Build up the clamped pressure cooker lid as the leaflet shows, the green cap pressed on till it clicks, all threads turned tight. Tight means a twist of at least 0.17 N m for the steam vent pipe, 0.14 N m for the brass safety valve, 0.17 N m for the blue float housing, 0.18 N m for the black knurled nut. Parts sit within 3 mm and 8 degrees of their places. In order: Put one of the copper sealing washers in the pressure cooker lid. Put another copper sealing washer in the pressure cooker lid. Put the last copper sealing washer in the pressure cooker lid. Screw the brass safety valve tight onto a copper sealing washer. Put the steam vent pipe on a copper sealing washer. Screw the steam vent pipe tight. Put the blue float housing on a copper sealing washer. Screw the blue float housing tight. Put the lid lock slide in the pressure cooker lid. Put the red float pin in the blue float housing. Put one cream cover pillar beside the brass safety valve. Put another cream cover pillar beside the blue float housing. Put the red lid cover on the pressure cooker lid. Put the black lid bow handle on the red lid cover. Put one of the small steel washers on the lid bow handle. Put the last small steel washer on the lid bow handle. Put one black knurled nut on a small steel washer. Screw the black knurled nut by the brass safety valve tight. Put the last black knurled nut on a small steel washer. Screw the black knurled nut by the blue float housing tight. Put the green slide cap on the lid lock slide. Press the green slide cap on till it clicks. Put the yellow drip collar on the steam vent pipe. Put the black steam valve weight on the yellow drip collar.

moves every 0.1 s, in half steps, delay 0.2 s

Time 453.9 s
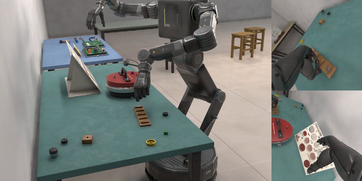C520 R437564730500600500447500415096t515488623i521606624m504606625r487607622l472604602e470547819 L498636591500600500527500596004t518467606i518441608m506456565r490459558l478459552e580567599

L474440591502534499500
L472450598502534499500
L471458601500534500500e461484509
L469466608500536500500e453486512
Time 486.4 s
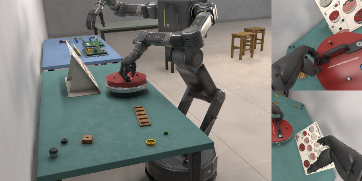C520 R436564730500600500447500415096t515488623i521606624m504606625r487607622l472604602e470547819 L485622646500600499590500543033t515475624i524428626m506427626r490460566l479461560e566567603

Li499506499m501508499
L500502510i499507498m501509498
L481502521m500510497e472498513
L467502519m500510497e463496518
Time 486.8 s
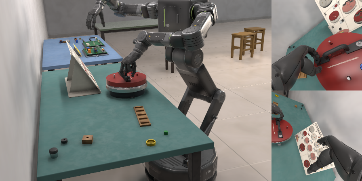C520 R436564730500600500447500415096t515488623i521606624m504606625r487607622l472604602e470547819 L485622646500600499590501543033t515475624i524429626m506426627r490460566l479461560e566567603

L469498494i499500500m500509497
L484498461i500497501m500503499
L511498444m500497501
L532498448i500498501m500495502
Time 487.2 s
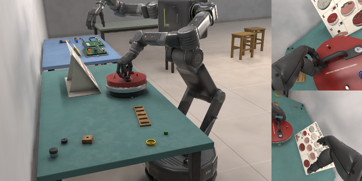C520 R436564730500600500446500416096t515488623i521606624m504606625r487607622l472604602e470547819 L479623647500600500591500542025t515475624i523434624m507436623r490460566l479461560e561566606

L544500469t493496500
L537500504t494493499i500499500
L518500537t499498500
L495498551t501500500e464504516
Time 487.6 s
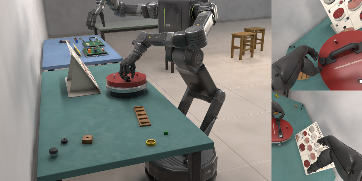C520 R437564730500600500447500415096t515488623i521606624m504606625r487607622l472604602e470547819 L485622640500600500591500542029t515476625i523432625m507432625r490460566l479461560e569565602

L470498552e449502523
L461500532i500506499e454500522
L467498498
L484498461i500501500
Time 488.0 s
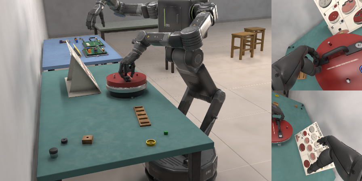C520 R436564730500600500447500415096t515488623i521606624m504606625r487607622l472604602e470547819 L482623648500600500591500543031t515475625i524430625m506429626r490460566l479461560e564566604

L513498443
L535498448
L544500469t492495499
L537500504t494493499
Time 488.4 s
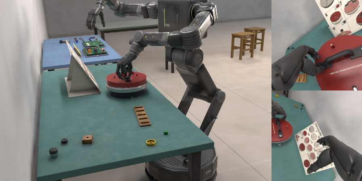C520 R437564730500600500446500416096t515488623i521606624m504606625r487607622l472604602e470547819 L481623643500600500591500542035t521481625i524432625m507431625r490460566l479461560e564566604

L518500537t499498499
L493498552t501500500e464504516
L470498552e448502524
L461500532e454500522
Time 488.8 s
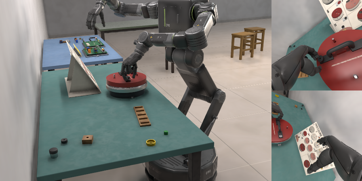C520 R437564730500600500447500415096t515488623i521606624m504606625r487607622l472604602e470547819 L486623643500600500590500543030t514474624i523427626m507431625r490460566l479461560e569566602

L469498497
L485498463
L513498443
L532498448
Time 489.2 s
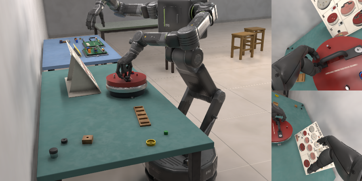C520 R436564730500600500446500416096t515488623i521606624m504606625r487607622l472604602e470547819 L479623647500600500591500542029t515475624i524432625m507431625r490460566l479461560e561567606

L543500467t493495499
L537500504t494493499
L519500539t499499500e488500504
L495498551
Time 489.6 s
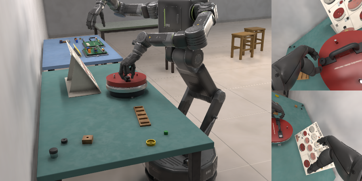C520 R437564730500600500447500415096t515488623i521606624m504606625r487607622l472604602e470547819 L485623640500600500591500542029t515475624i524432625m507431625r490460566l479461560e569566602

L470498552
L461500532i500506499
L467498498i500502500
L485498463
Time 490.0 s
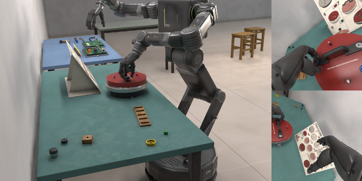C520 R436564730500600500447500415096t515488623i521606624m504606625r487607622l472604602e470547819 L482623648500600500591500543030t514475625i524431625m506429626r490460566l479461560e565566604

L513498443i500499500
L534498447
L544500469t493495499
L538500505t495493499e521498491
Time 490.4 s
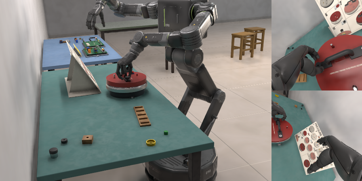C520 R437564730500600500446500416096t515488623i521606624m504606625r487607622l472604602e470547819 L481623643500600500591500542035t520481625i524431625m507431625r490460566l479461560e564566604

L518500537t500498499e489504506
L499498547t501500500e470504514
L496498539i501503500
Li500507499
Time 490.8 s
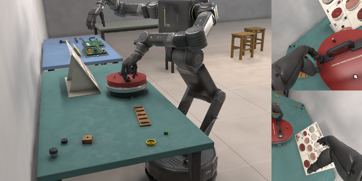C520 R437564730500600500447500415096t515488623i521606624m504606625r487607622l472604602e470547819 L486623643500600500590500543031t514474624i523426626m507431625r490460566l479461560e569566602

Li500507499m500504499
L506500508i499507499m500506499
L505500509i499507499m500507498
L490500516i499508499m500508498
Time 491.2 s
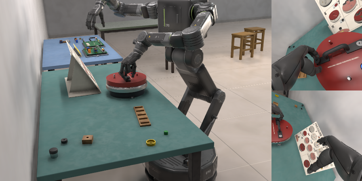C520 R436564730500600500447500415096t515488623i521606624m504606625r487607622l472604602e470547819 L485623646500600499590500543034t515475624i524428626m506426626r490460566l479461560e566566603

L471500524m500509498
L465500508i499505499m501509498
L474498477i500498500m501507498
L498498450i500496500m500499500
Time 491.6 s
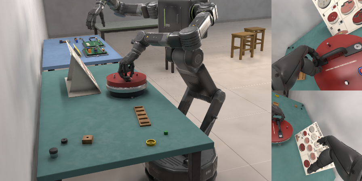C520 R437564730500600500447500415096t515488623i521606624m504606625r487607622l472604602e470547819 L481623649500600500591500542027t515475624i523435625m506432625r490460566l479461560e563567605

L526498443m500496501
L541500456e544488477
L543500483t492493499
L527500524t498496499
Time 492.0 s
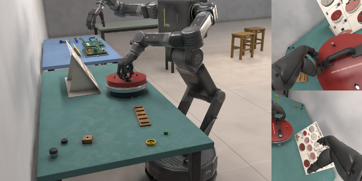C520 R437564730500600500446500416096t515488623i521606624m504606625r487607622l472604602e470547819 L482623641500600500591500542033t518480625i523432625m507433625r490460566l479461560e566566603

L506498549t500499500
L480498552
L464500547t501501500i501505500
L464500516i500505500
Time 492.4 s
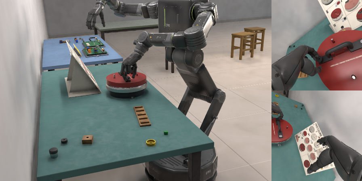C520 R437564730500600500447500415096t515488623i521606624m504606625r487607622l472604602e470547819 L485623645500600500590500543031t514475624i523426626m507431625r490460566l479461560e568566602

L475498479i500501500
L498496450
L524498444i500499500e542486476
L541498456t495497500
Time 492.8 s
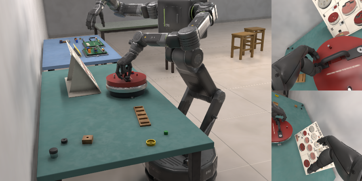C520 R436564730500600500446500416096t515488623i521606624m504606625r487607622l472604602e470547819 L479623646500600500591500542030t517477624i524432625m507431625r490460566l479461560e562567606

L543498483t493493499
L529500523
L506500549t500499500
L480498552
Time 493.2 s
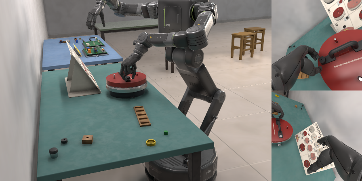C520 R437564730500600500447500415096t515488623i521606624m504606625r487607622l472604602e470547819 L486623640500600500591500542029t514475624i524432625m507431625r490460566l479461560e570566601

L462500549
L463500517i500505499
L474498477i500501500e491492502
L500496449e523486484
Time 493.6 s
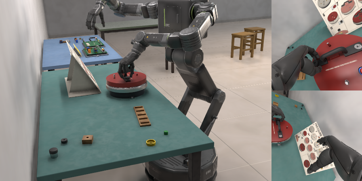C520 R436564730500600500447500415096t515488623i521606624m504606625r487607622l472604602e470546819 L481623649500600500591500542029t515475624i524431625m507430625r490460566l479461560e564568605

L524498441e544486475
L541500456
L544500482t491494499
L529500523
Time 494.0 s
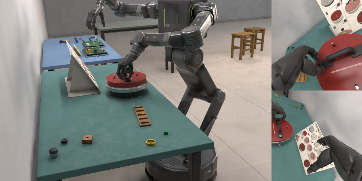C520 R437564730500600500446500416096t515488623i521606624m504606625r487607622l472604602e470547819 L482623641500600500591500542034t520480625i524431625m507431625r490460566l479461560e566566603

L508498548t500499500
L495498545t501500500
L495498535
Li501508499
